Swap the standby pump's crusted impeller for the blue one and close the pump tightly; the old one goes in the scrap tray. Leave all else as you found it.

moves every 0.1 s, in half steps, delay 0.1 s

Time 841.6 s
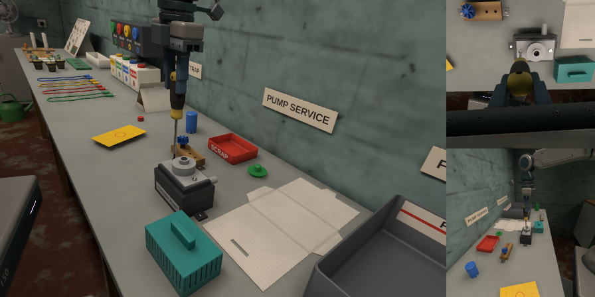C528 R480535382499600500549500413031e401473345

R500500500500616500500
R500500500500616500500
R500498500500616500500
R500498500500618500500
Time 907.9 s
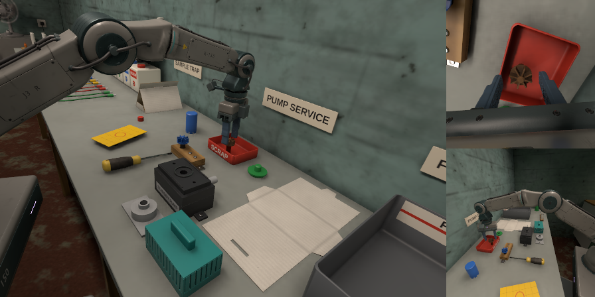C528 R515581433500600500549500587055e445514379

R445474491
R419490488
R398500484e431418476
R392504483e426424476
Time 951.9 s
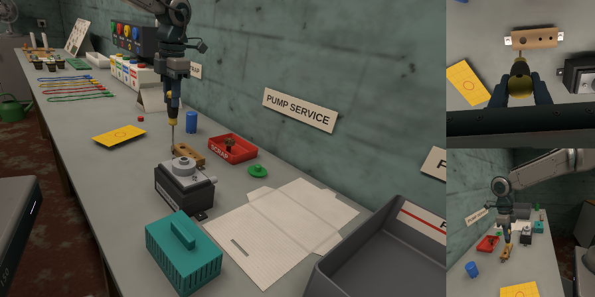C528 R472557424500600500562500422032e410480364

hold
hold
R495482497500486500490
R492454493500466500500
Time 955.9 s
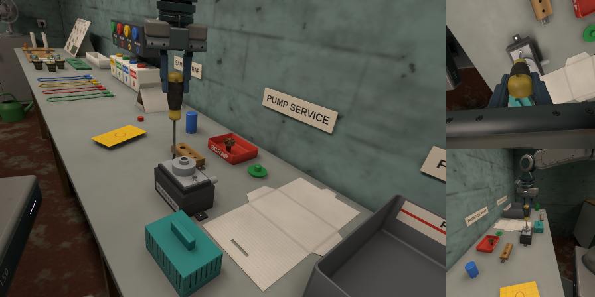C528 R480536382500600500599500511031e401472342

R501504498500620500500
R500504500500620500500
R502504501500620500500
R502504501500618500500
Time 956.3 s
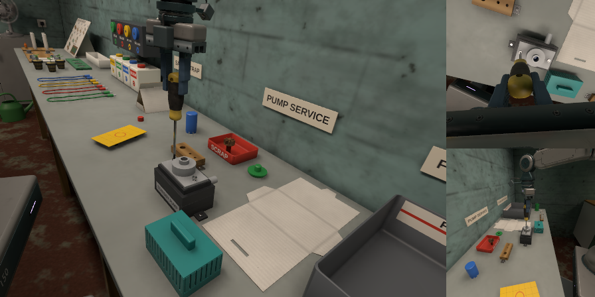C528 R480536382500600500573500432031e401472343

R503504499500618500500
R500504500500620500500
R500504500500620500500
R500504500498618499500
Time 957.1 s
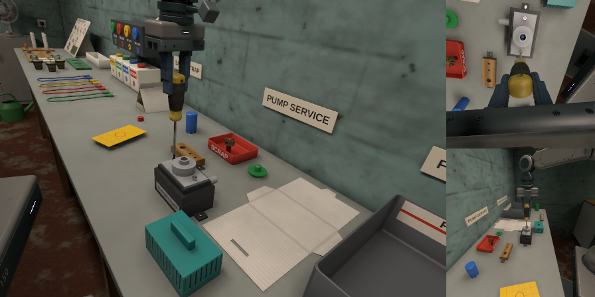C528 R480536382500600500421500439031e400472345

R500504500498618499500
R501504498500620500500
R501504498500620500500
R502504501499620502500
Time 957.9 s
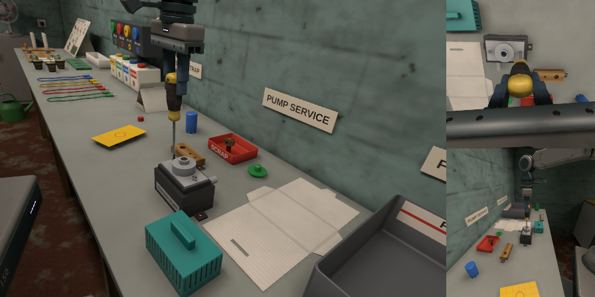C528 R480536382500600500433500574031e400472346

hold
hold
R500498500
R500494500500492500500
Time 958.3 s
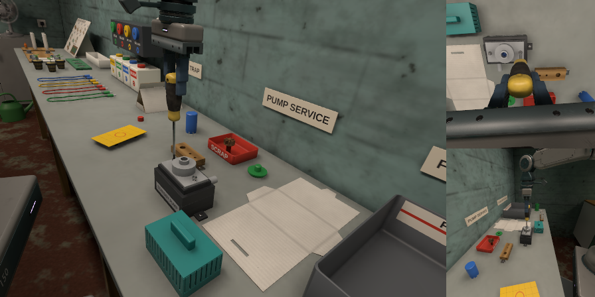C528 R480536382500600500434499575031e400472346

R500494500500452500500
R500496500500410500500
R500500500500388500500
R500500500500384500500
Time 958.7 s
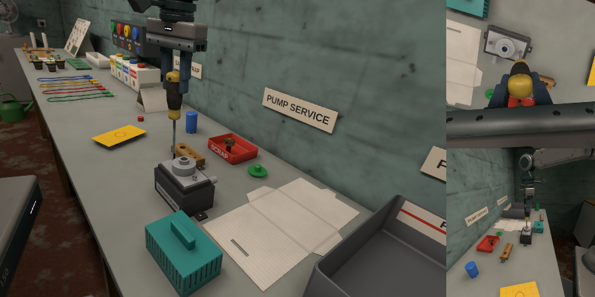C528 R480536382500600500404500529031e400472346

R500498500500384500500
R500498500500384500500
R501500498500384500500
R500500500500384500500
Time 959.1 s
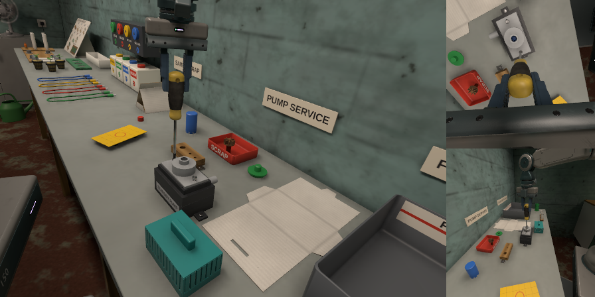C528 R480535382500600500415500447031e401472345

R500500500500384500500
R498500499500382500500
R498500499502382501500
R500498500500384500500
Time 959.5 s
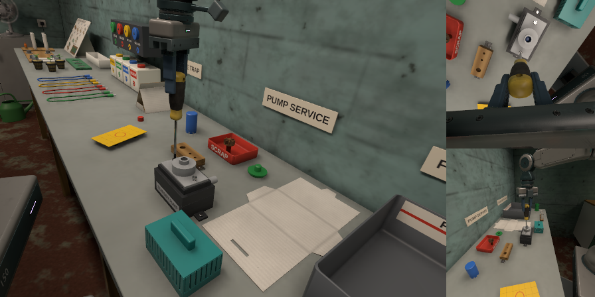C528 R480536382500600500485500401031e401472344

R500498500500384500500
R500500500500384500500
R500500500500384500500
R500500500500384500500
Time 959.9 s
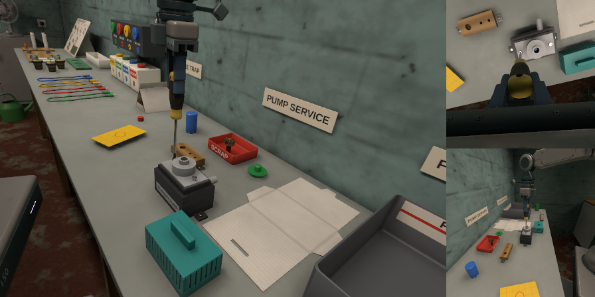C528 R480535382500600500564500423031e401472343

R500500500500384500500
R500500500500382500500
R501498498500382500500
R500498500500384500500
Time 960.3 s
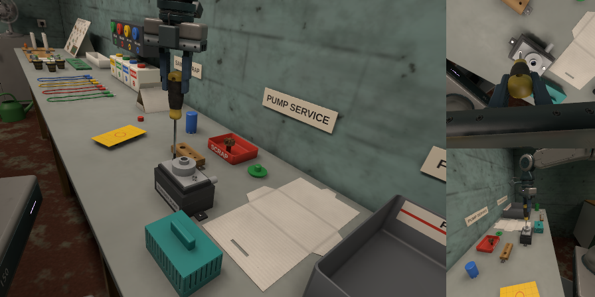C528 R480535382500600500600500499031e402472342

R500500500500384500500
R500500500500390500500
R500504500500430500500
R500508500501482498500
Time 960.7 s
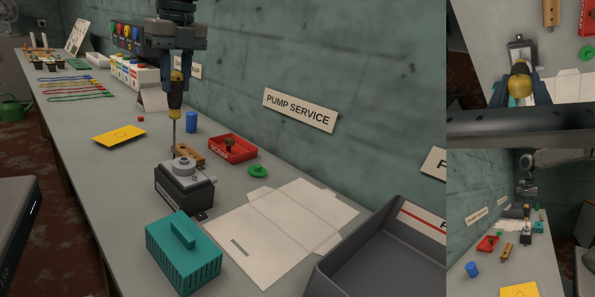C528 R480536382500600500576500565031e402472342

R500506500500544500500
R500504500500590500500
R500504500500614500500
R500504500500618500500
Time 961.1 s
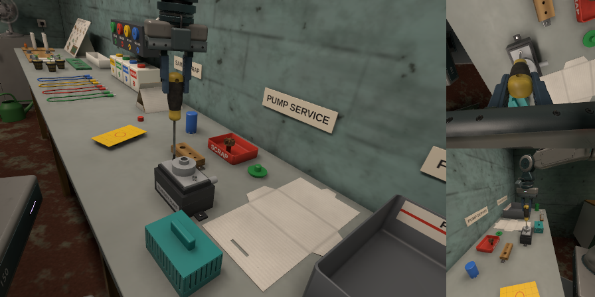C528 R480536382500600500598500518031e401472342

R500504500500618500500
R502504501500618500500
R502504501500618500500
R503504499500618500500
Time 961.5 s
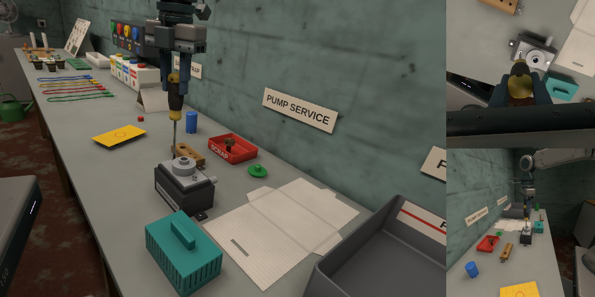C528 R480536382500600500578500438031e401472343

R501504498500620500500
R500504500500620500500
R500504500498618499500
R502504501498618499500
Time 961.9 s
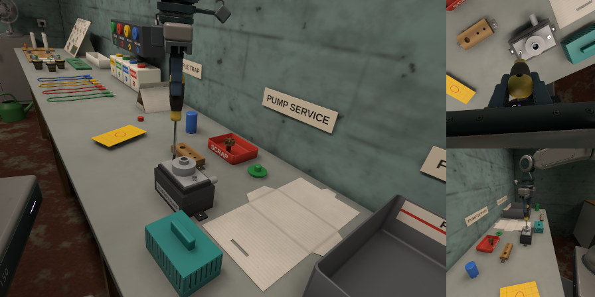C528 R480536382500600500504500400031e401472344

R501504498500618500500
R501504498500618500500
R500504500500618500500
R500504500498620499500
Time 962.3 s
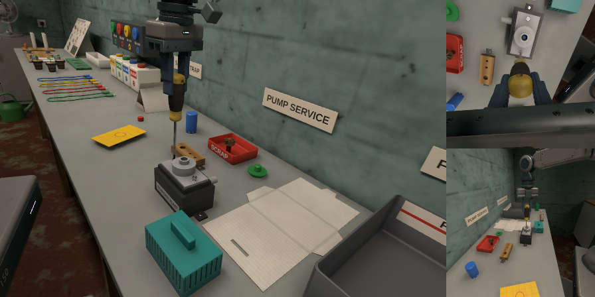C528 R480536382500600500427500431031e401472344

R500504500500620500500
R501504498500618500500
R503504499500618500500
R502504501498618499500
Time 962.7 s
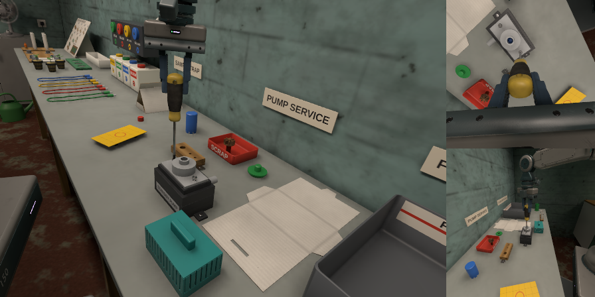C528 R480536382500600500401500510031e400472345

R500504500498618499500
R500504500500610500500
R501504498500572500500
hold
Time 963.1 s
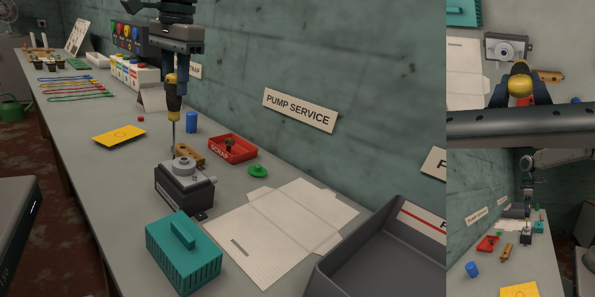C528 R480536382500600501432500573031e400472346

R500504500500506500500
R501504498500502500500
hold
R502498501
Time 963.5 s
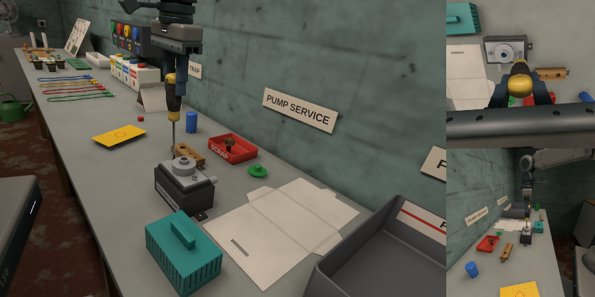C528 R480536382500600501434500575031e400472346

R502496501500494500500
R500494500500454500500
R501496498500410500500
R501498498500388500500
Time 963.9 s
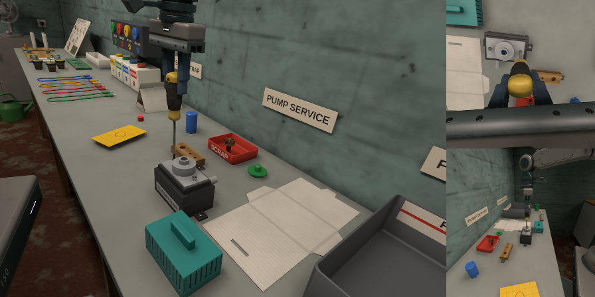C528 R480536382500600500413500549031e400472346

R500500500500384500500
R498500499500382500500
R498500499500382500500
R500500500502384501500
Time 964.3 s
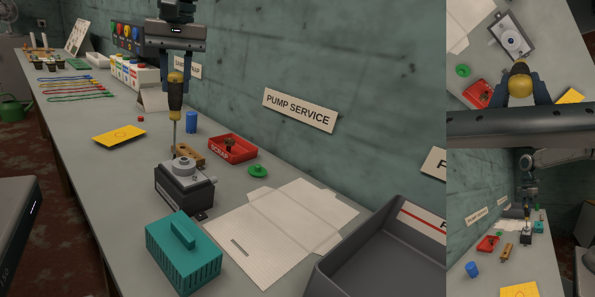C528 R480536382500600500406500466031e400472345

R500498500500384500500
R500498500500384500500
R500500500500384500500
R500500500500384500500
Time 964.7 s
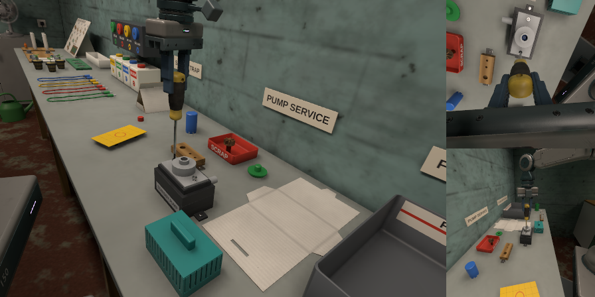C528 R480536382500600500464500407031e401472344

R500500500500384500500
R500498500500384500500
R500500500500382500500
R500500500500382500500
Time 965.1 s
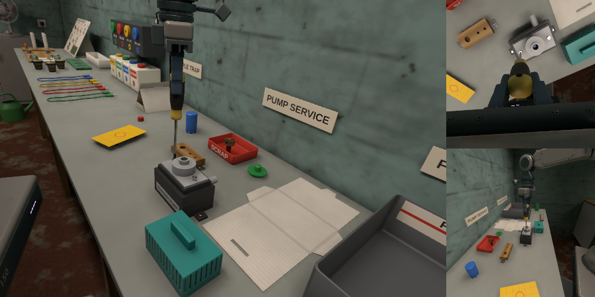C528 R480536382500600500547500412031e401472343

R500500500500384500500
R500498500500384500500
R500500500500384500500
R500500500500384500500
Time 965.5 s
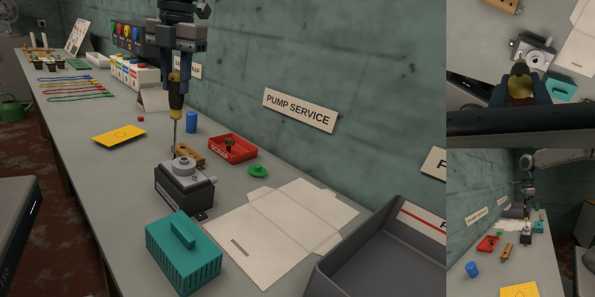C528 R480536382500600500597500477031e401472342

R500500500500382500500
R500498500500382500500
R500500500500392500500
R501504498500432500500
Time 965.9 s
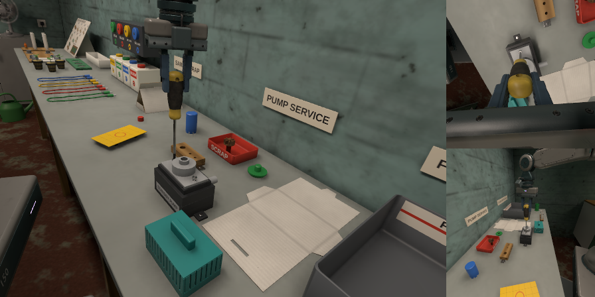C528 R480536382500600500582500557031e402472342

R500508500500482500500
R500506500501542498500
R500504500500590500500
R500504500500614500500
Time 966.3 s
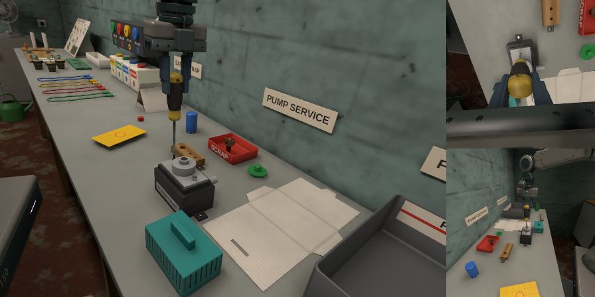C528 R480536382500600500592500539031e402472342

R500504500500618500500
R500504500500618500500
R502504501500618500500
R502504501500620500500
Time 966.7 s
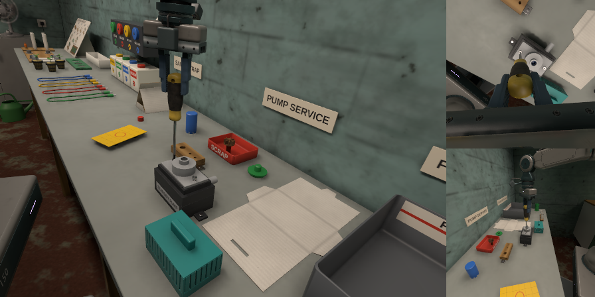C528 R480536382500600500590500456031e401472343

R502504501500620500500
R501504498500618500500
R500504500500618500500
R500504500500620500500
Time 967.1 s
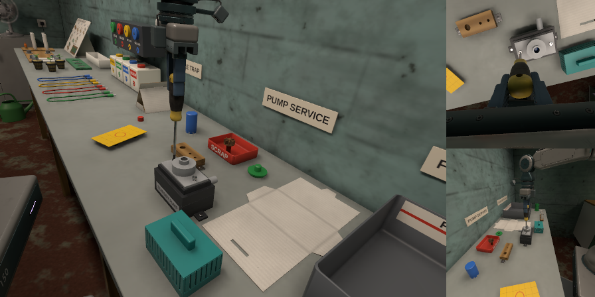C528 R480536382500600500526500403031e401472343

R502504501500620500500
R503504499500618500500
R502504501498618499500e496500511
R500504500498618499500
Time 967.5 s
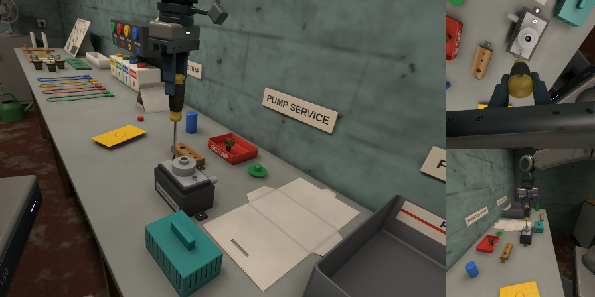C528 R480536382500600500444500417031e401472345

R500504500498618499500
R501504498500620500500
R501504498500620500500
R500504500498620499500
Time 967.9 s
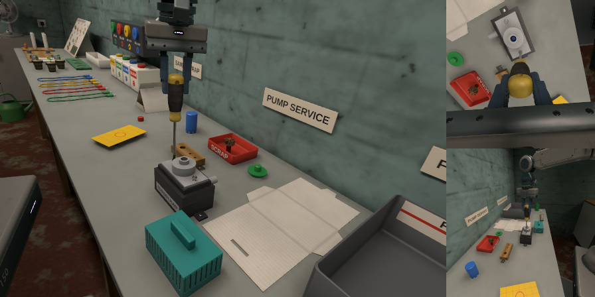C528 R480537382500600500401500489031e400472346

R500504500498618499500
R501504498500618500500
R503504499500612500500
R502504501500572500500
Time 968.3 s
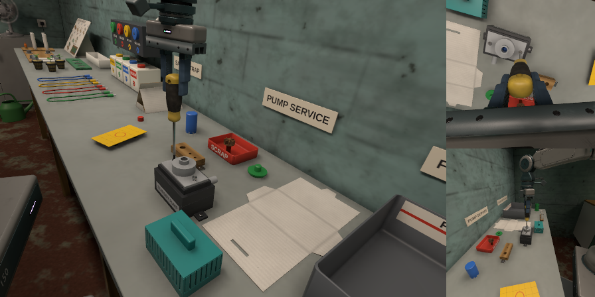C528 R480537382500600501425499566031e400472346

R502504501498528499500
hold
hold
R501498498
R501494498500494500500
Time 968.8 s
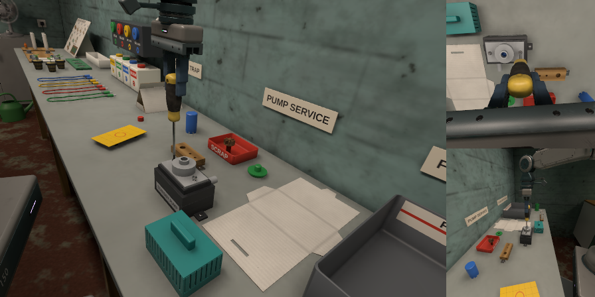C528 R480537382500600500433500574031e400472346

R501494498500454500500
R500496500500410500500
R500500500500388500500
R500500500500384500500
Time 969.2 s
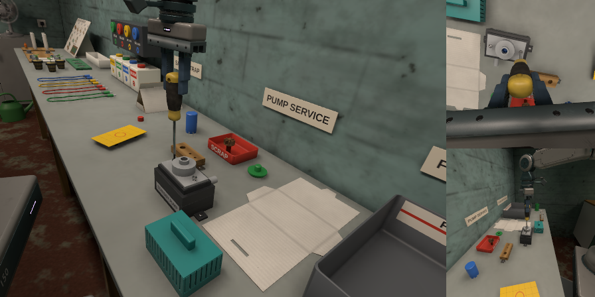C528 R480536382500600500408500539031e400472346

R500500500500384500500
R500498500500384500500
R500498500500384500500
R500500500500384500500
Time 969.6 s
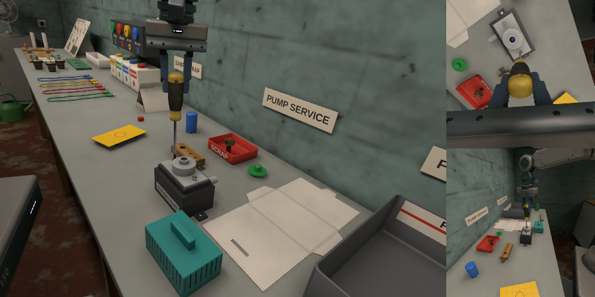C528 R480536382500600500410500457031e400472345

R500500500500382500500
R500500500500382500500
R500500500500384500500
R500500500499384502500
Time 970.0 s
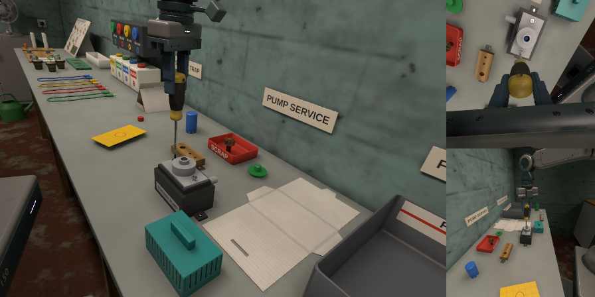C528 R480536382500600500474500403031e401472344

R500498500500384500500
R500498500500384500500
R498500499500382500500
R500500500500382500500
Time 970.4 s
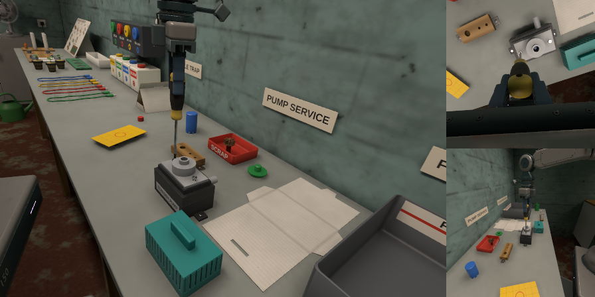C528 R480536382500600500556500417031e401472344

R500500500500384500500
R500498500500384500500
R500500500500384500500
R500500500500384500500
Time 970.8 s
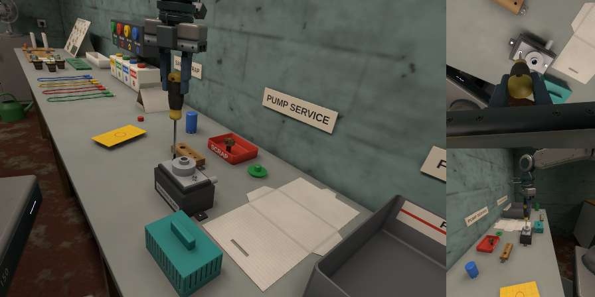C528 R480536382500600500599500488031e401472343

R501500498500384500500
R500500500500390500500
R500504500500430500500
R498508499500482500500
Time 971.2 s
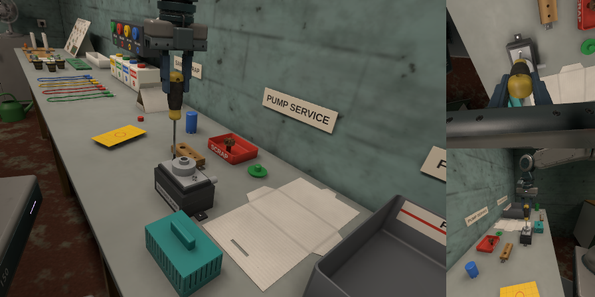C528 R480536382500600500578500563031e402472342

R500506500500544500500
R500504500500590500500
R500504500500612500500
R500504500500618500500
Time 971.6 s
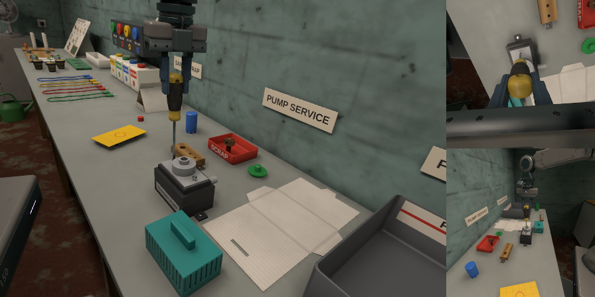C528 R480537382500600500596500529031e401472342

R503504499500620500500
R502504501500620500500
R502504501500618500500
R500504500500618500500
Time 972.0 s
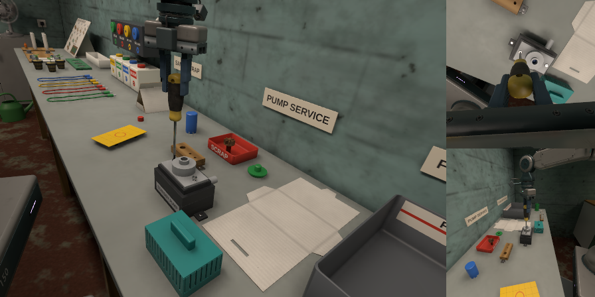C528 R480537382500600500585500447031e401472343

R501504498500620500500
R500504500500620500500
R502504501500618500500
R502504501500618500500
